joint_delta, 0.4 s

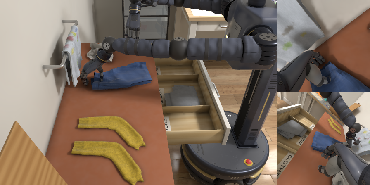R joints 78 45 -67 83 107 -78 -49, 566 -180 859, 0 0 -100, 9 100 0, 30, tips 15 24 124, 21 69 125, 4 70 125, -13 70 122, -28 71 109. L joints 85 -7 -97 16 77 -54 33, 780 59 766, -5 0 -100, -100 -7 5, 54, tips 15 -12 124, 21 -81 125, 4 -81 125, -13 -81 122, -27 -84 109. Torso joints 532. Base. Camera 573 1121 1550, -1 -77 -63, -100 1 0

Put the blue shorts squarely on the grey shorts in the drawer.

R500498500497500500498501t500500500i500500500m500500500r500500500l500500500 L496491503483503502489495t500495500i500504500m499504500r500504500l500504500 B500500500
